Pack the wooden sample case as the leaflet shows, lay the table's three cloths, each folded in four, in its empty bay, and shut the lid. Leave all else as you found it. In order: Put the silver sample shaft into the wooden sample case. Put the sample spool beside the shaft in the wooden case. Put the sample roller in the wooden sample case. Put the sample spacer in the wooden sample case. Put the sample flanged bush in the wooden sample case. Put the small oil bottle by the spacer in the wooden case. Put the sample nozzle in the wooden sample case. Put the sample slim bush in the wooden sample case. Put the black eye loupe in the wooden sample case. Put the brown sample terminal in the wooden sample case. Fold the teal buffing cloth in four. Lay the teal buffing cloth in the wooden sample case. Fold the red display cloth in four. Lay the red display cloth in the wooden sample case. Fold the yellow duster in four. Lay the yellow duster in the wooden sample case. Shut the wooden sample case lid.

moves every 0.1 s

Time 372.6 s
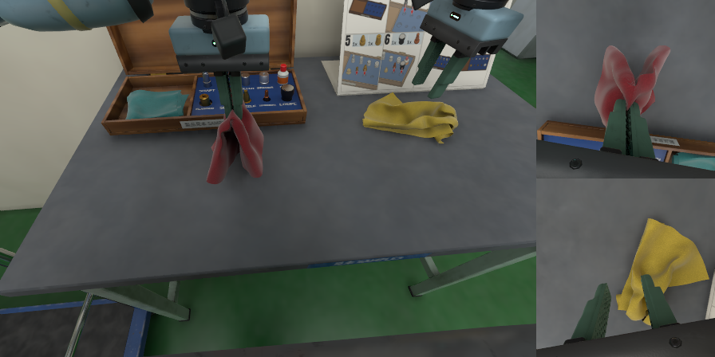C553 R574561344501600500477500597036e614520281 L486558325501600497400501497003e421519289 E496553

L490485502498490500500
L490485502498491500500
L491485502498491500500
L492486502498491500500
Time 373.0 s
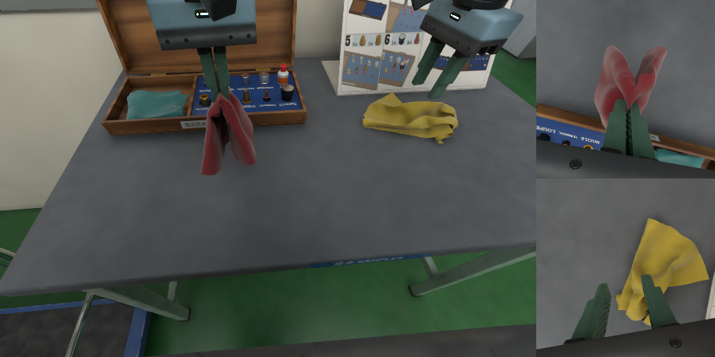C553 R574561344501600500477500597036e614520281 L483553325501600495401500485003e419515287 E496553

L493488502499492500500
L494490502499494500500
L495493501499495500500
L497496501499497500500
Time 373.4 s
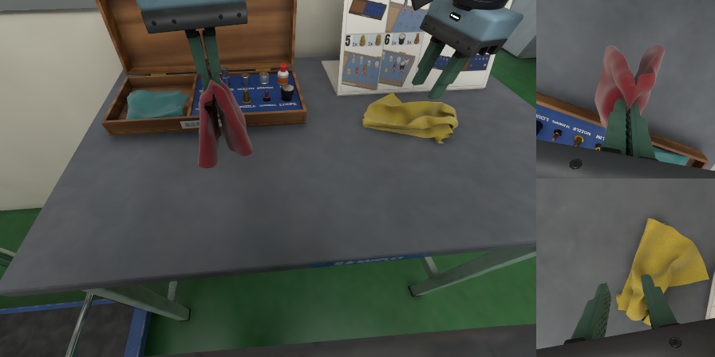C553 R574561344501600500477500597036e614520281 L480548326502600493403500474003e418513286 E496553

L498498501
hold
hold
L500500500500499500500
